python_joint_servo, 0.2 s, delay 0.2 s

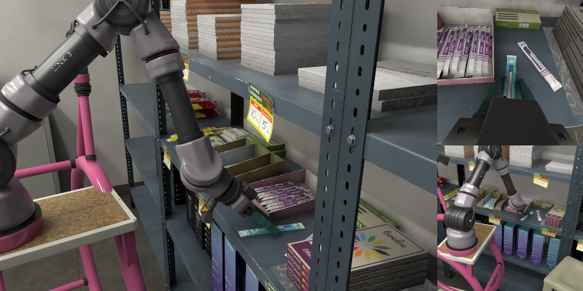R joints -83 43 -23 124 -17 -39 41, 475 481 965, 22 67 -71, 95 -31 0, 39. Camera 1140 -61 1493, -81 48 -35, 51 86 -1
arm.servo_j([-1.457, 0.746, -0.406, 2.157, -0.304, -0.685, 0.709])
arm.gripper.move(0.039)

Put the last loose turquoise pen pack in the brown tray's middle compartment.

arm.servo_j([-1.456, 0.744, -0.404, 2.156, -0.307, -0.681, 0.710])
arm.gripper.move(0.033)
